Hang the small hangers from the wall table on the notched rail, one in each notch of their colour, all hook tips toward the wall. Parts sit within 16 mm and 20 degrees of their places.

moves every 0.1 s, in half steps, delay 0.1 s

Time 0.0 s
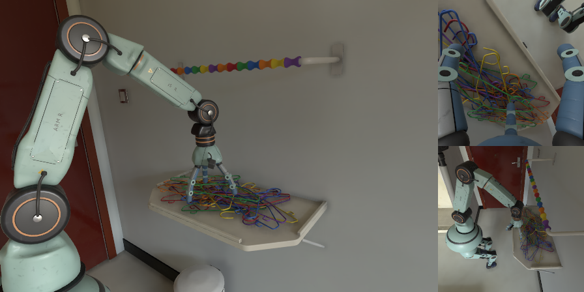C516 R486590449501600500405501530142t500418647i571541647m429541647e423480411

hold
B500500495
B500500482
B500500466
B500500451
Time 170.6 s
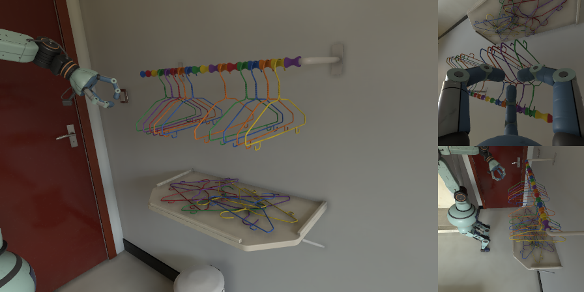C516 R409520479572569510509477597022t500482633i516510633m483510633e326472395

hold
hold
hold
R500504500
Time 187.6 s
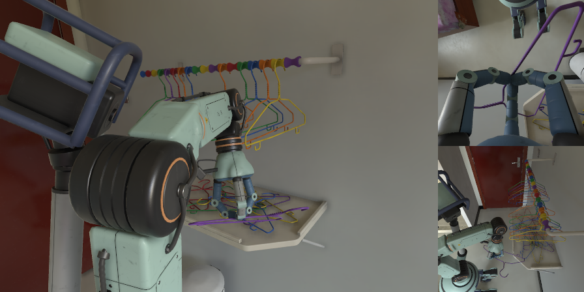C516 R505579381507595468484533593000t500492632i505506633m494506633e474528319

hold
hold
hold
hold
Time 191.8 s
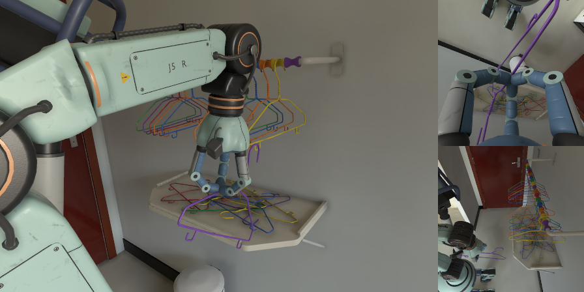C516 R496554365487599506424486563000t500491632i505505633m494506633e444514303

hold
R502500502504500497500
R503502504507500493500
R503502508510502489500
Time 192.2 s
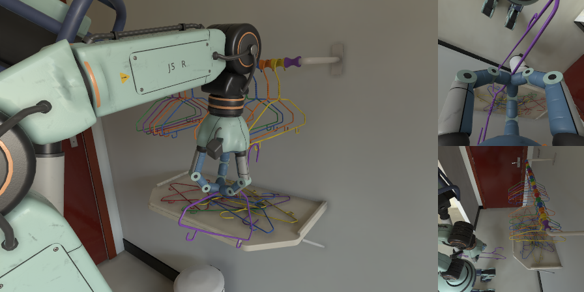C516 R496554365488599507424486563000t500491632i505505633m494506633e443514303

R505504511514502486500
R506504513517504480500
R508506517519504476500
R511506520522504475500
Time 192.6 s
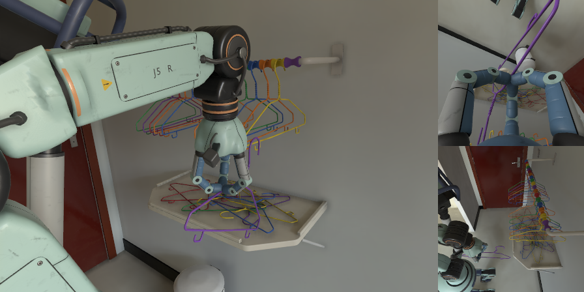C516 R497555368499599517424489564000t500491632i505505633m494506633e441516297

R513508522524506473500
R515506524524506475500
R518504531524504475500
R527502542524504475500
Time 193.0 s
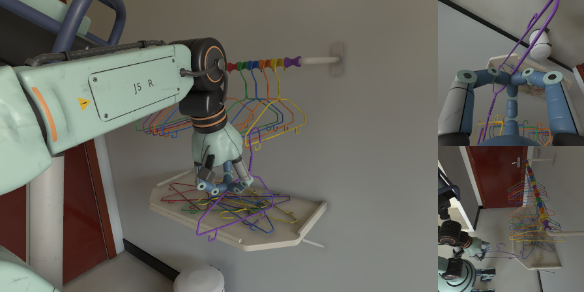C516 R501556373518593532424492565000t500491632i505505633m494506633e444520283

R536496551521504477500
R544482560512502485500
R552466565505500495500
R550450565
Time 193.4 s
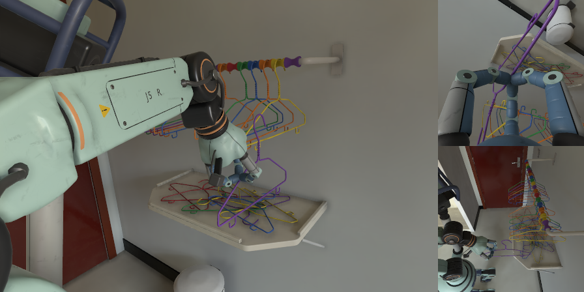C516 R509554384533584544425495565000t500492632i505505633m494506633e452519280

R545438556
R538428545
R531422536
R526416532
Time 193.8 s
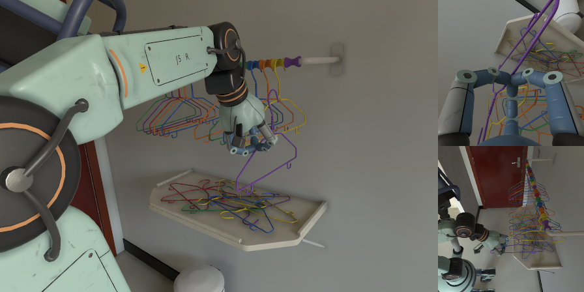C516 R519541397533583544425495565000t500492632i505505633m494506633e456513297

R524416529
R524424529
R526436532
R529454536
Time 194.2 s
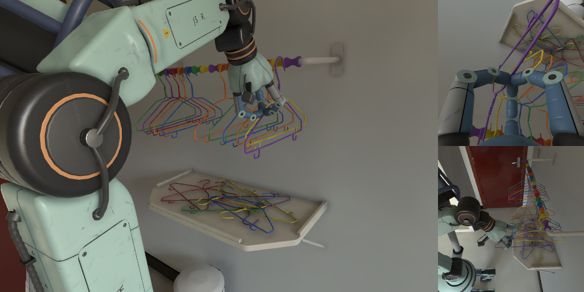C516 R524523404533583544425495565000t500492632i505505633m494506633e463510310

R533476541
R531502538
R526520532
R517528522
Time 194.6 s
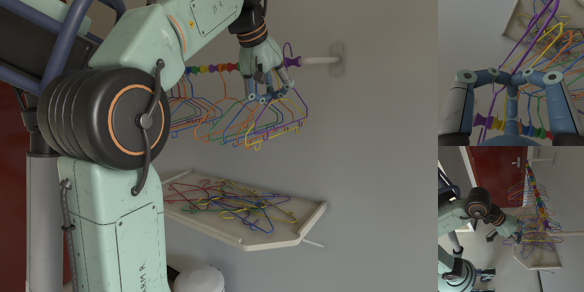C516 R531518412533583544425495565000t500492632i505505633m494506633e469510322

R510530513
R505524507
R503520504
R502516502
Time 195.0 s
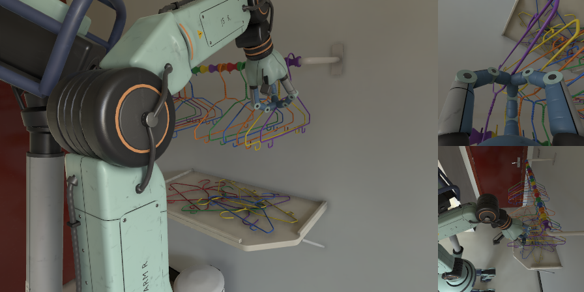C516 R534523416533583545425495565000t500492632i505505633m494506633e470510323

R502510500
R500504500
R500502500
hold
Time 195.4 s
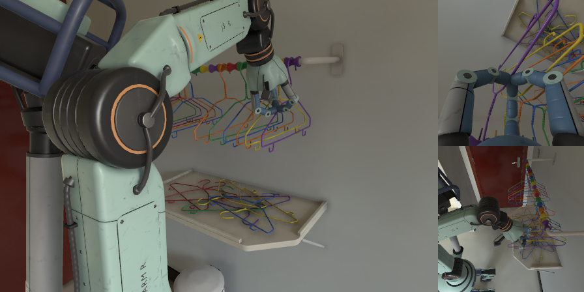C516 R534526416533583545425495565000t500492632i505505633m494506633e469510323

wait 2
R500502502t500510491i486490485m513490485
Rt500499498i500498495m500497495
R498502502t500491500i510503499m491503499
R498500502t500490502i511504501m489504501
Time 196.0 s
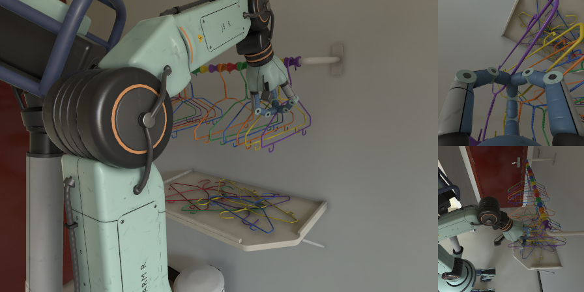C516 R534526416533583545425495565000t500491631i505505632m494506632e469510323

R497500504t500490503
Rt500496501m495502501
hold
R495486493t500501499
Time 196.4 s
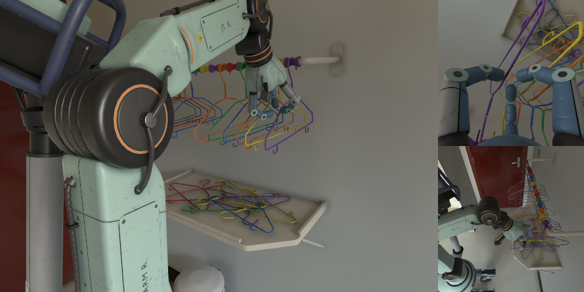C516 R534526417533583545425495565021t500480633i516509632m484509633e470510323

R488474482
R479472463494494501500t500501500
R475482446488488500500
R473516432482480502500
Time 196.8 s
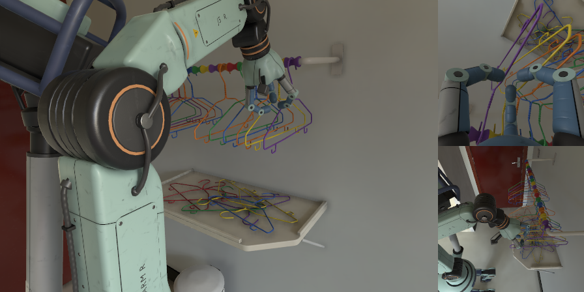C516 R531522413532584544423496564022t500481632i516509633m483509632e469510321

R472550422473472503500
R474566420471468502500
R476574424471470502500
R482574437473474503500
